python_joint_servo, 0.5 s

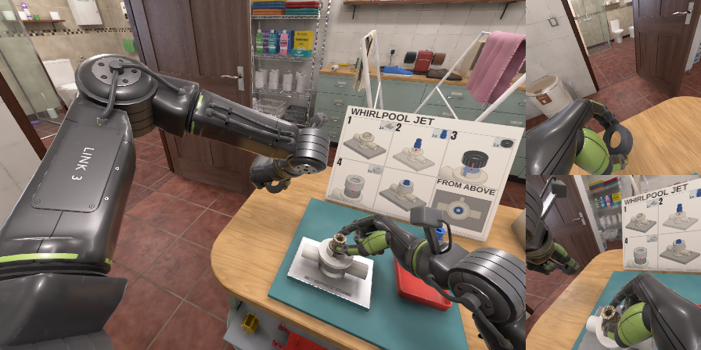R joints 43 18 -40 118 -135 72 -108, 446 71 116, -12 76 -64, 99 16 1, 10, tips 15 29 124, 15 64 125, 6 43 73, -10 40 65, -21 39 59. L joints 123 34 -126 105 75 -95 162, 533 276 133, 42 5 -91, 2 -100 -5, 42, tips 15 -18 124, 23 -75 125, 6 -75 125, -10 -43 56, -22 -42 51. Torso joints 352. Base. Camera 98 47 489, 71 43 -56, 52 -85 0
right.servo_j([0.750, 0.318, -0.702, 2.066, -2.364, 1.263, -1.888])
right.gripper.move(0.010)
right.move_thumb(0.015, 0.029, 0.124)
right.move_index(0.015, 0.064, 0.125)
right.move_middle(0.006, 0.043, 0.073)
right.move_ring(-0.010, 0.040, 0.065)
right.move_little(-0.021, 0.039, 0.059)
left.servo_j([2.148, 0.597, -2.207, 1.830, 1.309, -1.664, 2.833])
left.gripper.move(0.042)
left.move_thumb(0.015, -0.018, 0.124)
left.move_index(0.023, -0.075, 0.125)
left.move_middle(0.006, -0.075, 0.125)
left.move_ring(-0.010, -0.043, 0.056)
left.move_little(-0.022, -0.042, 0.051)
torso.move(0.352)
base.move(0.000, 0.000, 0.000)

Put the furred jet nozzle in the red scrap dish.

right.servo_j([0.839, 0.313, -0.671, 2.079, -2.315, 1.343, -1.835])
right.gripper.move(0.000)
right.move_thumb(0.016, 0.043, 0.120)
right.move_index(0.017, 0.051, 0.122)
right.move_middle(0.006, 0.043, 0.068)
right.move_ring(-0.010, 0.040, 0.060)
right.move_little(-0.020, 0.040, 0.054)
left.gripper.move(0.028)
left.move_thumb(0.019, -0.056, 0.111)
left.move_index(0.022, -0.055, 0.120)
left.move_middle(0.006, -0.055, 0.119)
left.move_little(-0.021, -0.041, 0.052)
